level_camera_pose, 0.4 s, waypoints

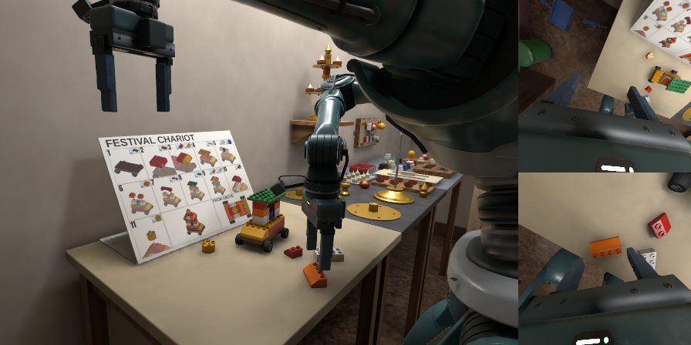R 126 287 582, 1 100 -1, -12 1 99, 77. L -181 1 481, -1 100 0, 48 0 88, 88. Base. Camera 346, 1 21 98, 100 -3 0
R531572396501600499488501599077 L455500370499600500548500588088 B500500500

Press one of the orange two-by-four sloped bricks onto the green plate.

R531581396501600499489501599077 L455500370499600501548500588088
